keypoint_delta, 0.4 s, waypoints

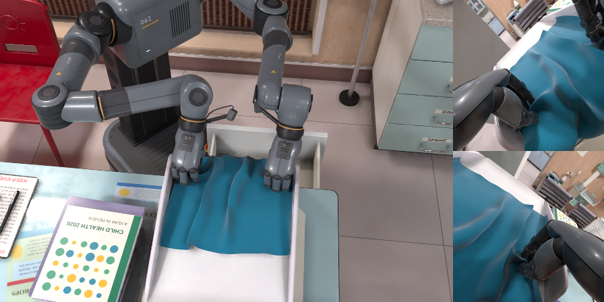R -90 1159 765, 1 100 -1, -30 -1 -95, 10, tips 17 25 123, 24 51 125, 6 53 124, -13 48 121. L 110 1158 750, 1 100 0, 27 0 96, 13, tips 15 -25 125, 24 -57 125, 6 -52 125, -13 -49 121. Camera 2050, -1 81 59, 100 1 0

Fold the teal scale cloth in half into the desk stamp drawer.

R501511497497500497500501507t500501500i499497499m500494501r500500500 L502512496494500488501500512t502485499i499509499m500505500r500501499
